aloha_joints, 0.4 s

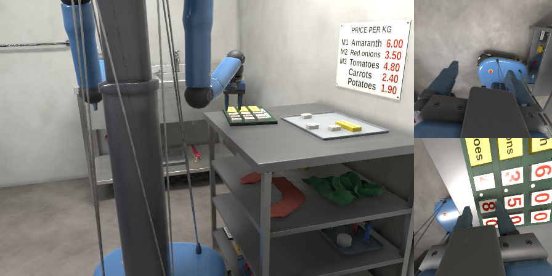R joints 28 -12 128 8 -107 -31, 358 -326 891, 20 6 -98, 11 -99 -3, 47. L joints 12 6 108 0 -114 -12, 450 293 883, 0 0 -100, 0 -100 0, 94. Torso joints 704. Base. Camera -1142 -297 1216, 95 6 -30, 5 -100 -3
[0.207, 0.098, 1.891, 0.000, -1.989, -0.207, 1.00, 0.483, -0.211, 2.228, 0.148, -1.861, -0.536, 0.50, 0.704, 0.000, 0.000, 0.000]

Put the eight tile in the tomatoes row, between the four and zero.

[0.205, 0.099, 1.889, -0.001, -1.989, -0.205, 1.00, 0.224, -0.310, 2.422, 0.008, -1.773, -0.335, 0.93, 0.704, 0.000, 0.000, 0.000]
